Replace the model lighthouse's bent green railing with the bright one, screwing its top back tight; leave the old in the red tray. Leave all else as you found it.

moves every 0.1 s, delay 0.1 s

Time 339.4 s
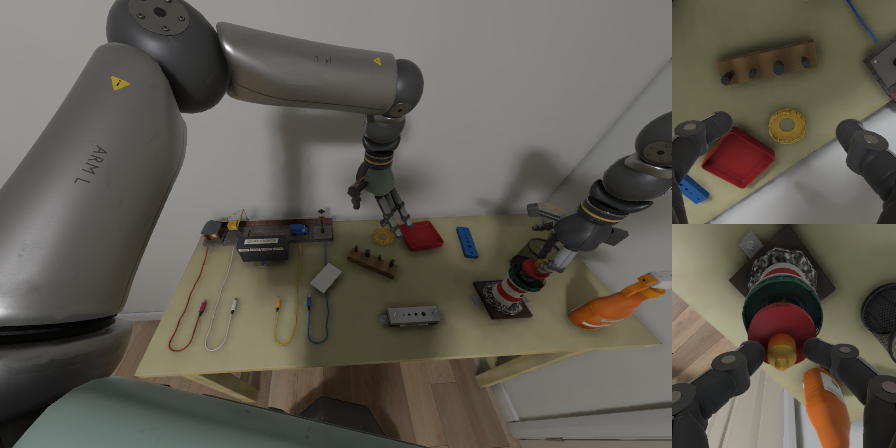C547 R622611324500600501569499572021t500479645i523601630m500519647r477600631e630517251 L522600354500600501427500568070t500545645i523399631m500457647r477399630e458513317 E510546

R499498498500518500500t500502500m500495500
Rt500499500m500495500
R499499499t500504498i500501499m500495498
Rt500511496i500499501m500486494r500499500
R498499499500489500500t500518493i500495504m500477489r500497503
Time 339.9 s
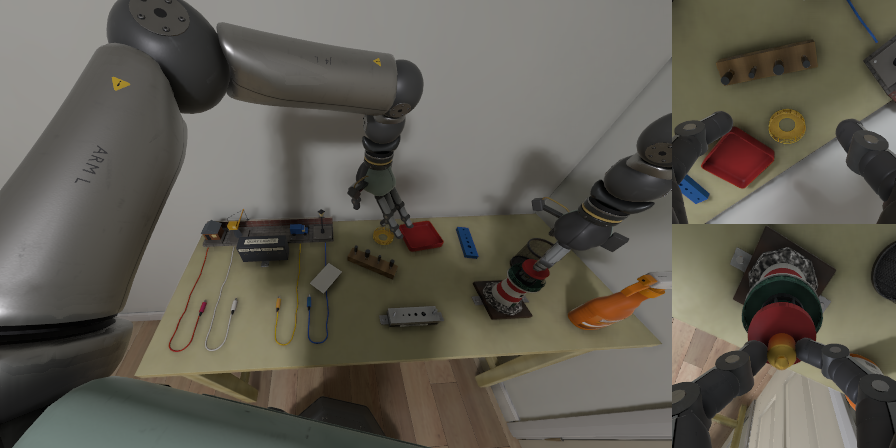C547 R622611323500600501580500560016t500481645i523601631m500514647r477600632e630517251 L522600354500600501427500568070t500545645i523399631m500457647r477399630e458513317 E510546

R498499499500469500500t500519492i500493506m500476487r500494504
R499499499500454500500i500493505m500475488r500495504
R499499499500448500500i500494505r500494504
R499498499500446500500i500493504r500493504
R499498499500446500500i500493504
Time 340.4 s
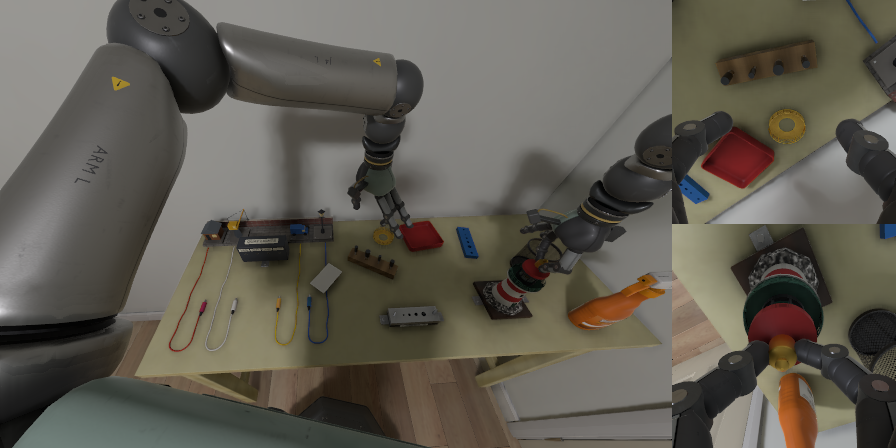C547 R621611323500600500512500599013t500483644i523591638m500513646r477589639e628513252 L522600354501600501427500568070t500545645i523399631m500457647r477399630e458513317 E510546

R500498499501445500500i500494504r500494504
R500499499501445500500i500493504r500493504
R500499500500445499500
R500498500500446499500i500498501r500498501 L499499499
R500499500500446500500i500498501r500498501e493493504
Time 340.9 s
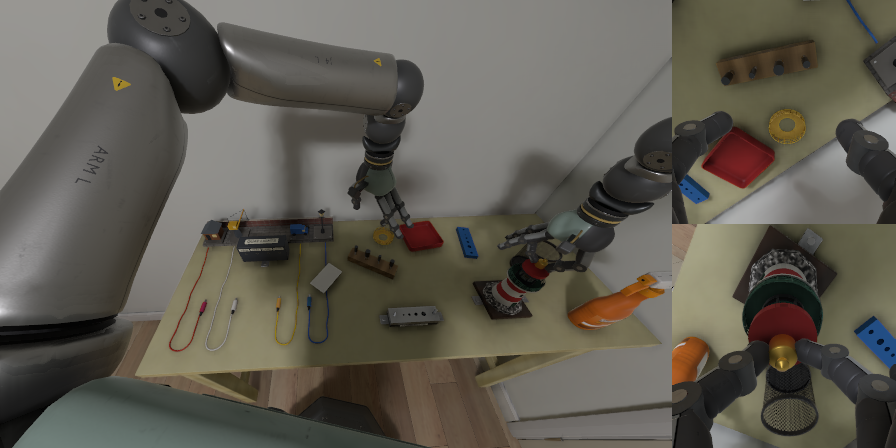C547 R621611323500600501422500562013t500483644i523582644m500514646r477581644e624507253 L522600354501600501427500568070t500545645i523399631m500457647r477399630e458513317 E510546

R500499500500445500500e497498503
R499498500500445500500e498500503
R499499500500445500500e499500503
R499499501501445500500e499500503
R499498501501445500500e499501503
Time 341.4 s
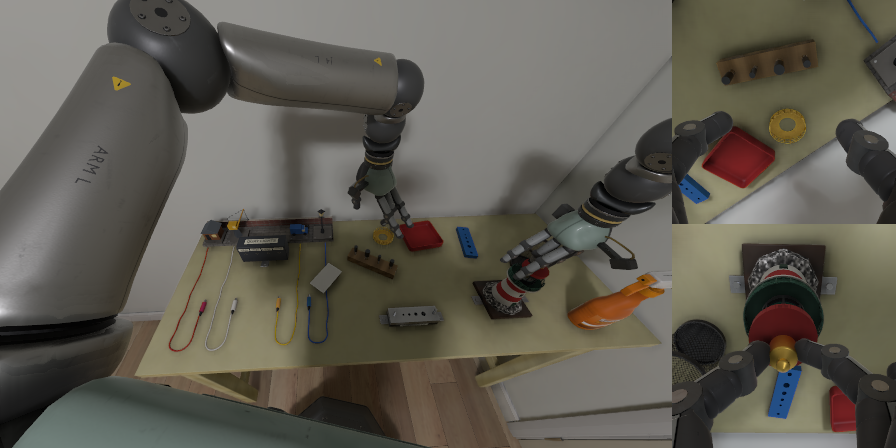C547 R621611323499600500403499475013t500483644i523581644m500514646r477580644e623507253 L522600354500600501427500568070t500545645i523399631m500457647r477399630e458513317 E510546

R499498501501445499500e499501503
R498499501500445499500e499501504
R498499500500446500500e499501504
R498498500500446500500e499501503
R498498500500444500500
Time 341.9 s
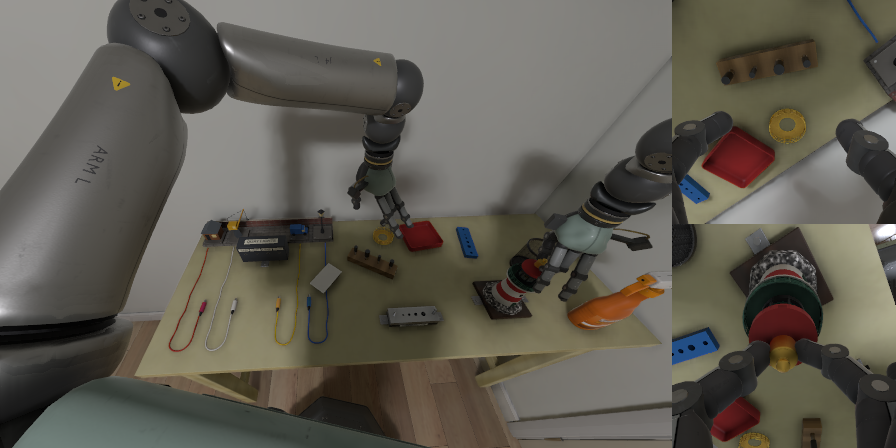C547 R622611323500600500481500402013t500483644i523581644m500514646r477580644e623506253 L522600354500600501427500568070t500545645i523399631m500457647r477399630e458513317 E510546

R498499500500445500500e499501503
R497498499501445500500
R498499499501446500500e501502502
R498498499500445500500e501504503
R498497499500445500500e501504503
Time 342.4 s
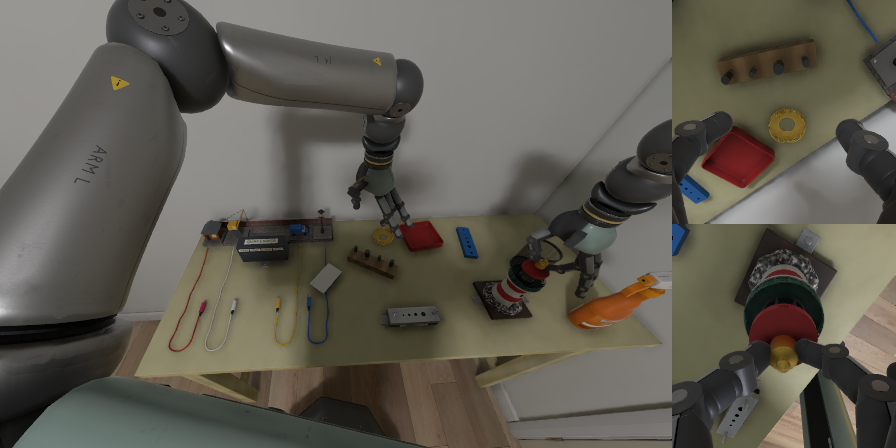C547 R622611323500600501574501433013t500483644i523581644m500514646r477580644e623506252 L522600354500600501427500568070t500545645i523399631m500457647r477399630e458512317 E510546

R498497499500445500500
R498497498500445500500
R498496498500446500500
R499496498500448500500e490491505
R499496498500462500500e493494504
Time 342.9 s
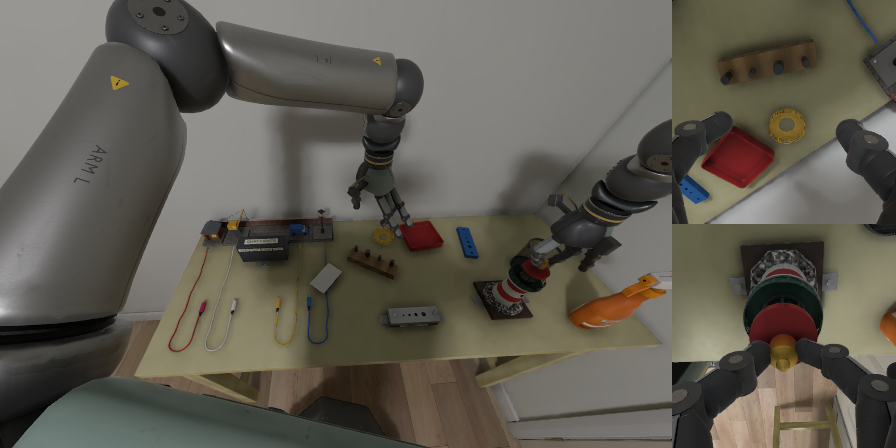C547 R622610323500600501596500527013t500483644i523581644m500514646r477580644e619502253 L522600354501600501427500568070t500545645i523399631m500457647r477399630e458512316 E510546

R499496498500481500500e496497503
hold
Rt500517493i500499500m500474486r500499500
hold
R498499498500500500500
Ri500498501m500475487r500499500
